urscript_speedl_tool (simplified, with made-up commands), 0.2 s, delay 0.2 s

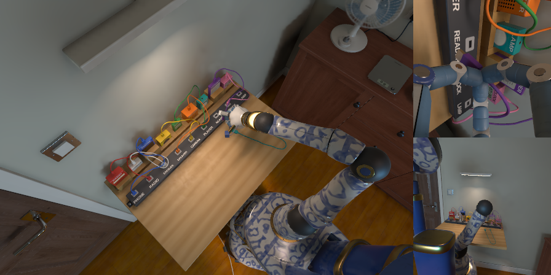R 83 943 504, -50 70 51, -17 -66 74, 0, tips 0 -8 131, 8 2 133, -8 2 133. Base. Camera 1052, 0 92 39, 100 0 0

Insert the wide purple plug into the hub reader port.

speedl(in_tool([0.002, -0.001, 0.082, -0.05, 0.06, -0.22]), a=5)
rq_move(230)
set_thumb([0.000, 0.011, -0.008])
set_index([-0.006, -0.005, -0.013])
set_middle([0.010, -0.005, -0.013])
set_base([0.000, 0.000, 0.00])
